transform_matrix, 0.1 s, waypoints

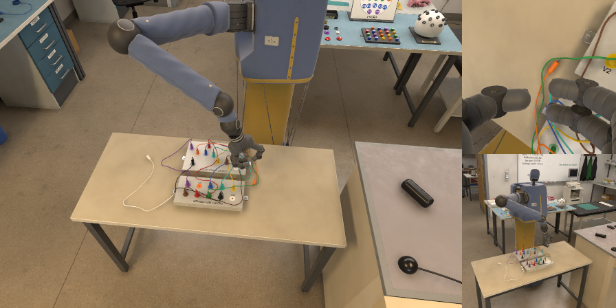R 630 -151 174, -4 36 -93, 25 -90 -36, 17, tips 0 -20 159, 15 19 160, -15 19 160. Base. Camera 1490 -229 1249, -64 -1 -77, -1 100 0
matrix: 0.967 0.252 -0.040 0.630 0.250 -0.899 0.359 -0.151 0.054 -0.357 -0.932 0.174; gripper: 0.017; thumb: 0.000 -0.020 0.159; index: 0.015 0.019 0.160; middle: -0.015 0.019 0.160
base: 0.000 0.000 0.000

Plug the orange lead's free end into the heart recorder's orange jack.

matrix: 0.797 0.605 -0.003 0.621 0.577 -0.759 0.301 -0.139 0.180 -0.241 -0.954 0.168; index: 0.015 0.020 0.160
